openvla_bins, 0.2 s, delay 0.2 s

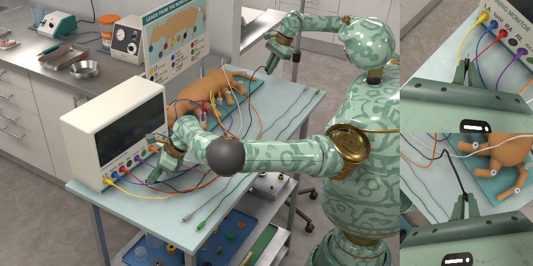R 282 -259 1837, -36 81 46, -53 -59 61, 11. L -149 143 1400, -56 72 42, 4 -48 88, 10. Base. Camera 1003, -2 -81 -58

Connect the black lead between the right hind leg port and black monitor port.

113 134 124 112 122 150 0 124 121 136 125 151 143 0 128 128 128
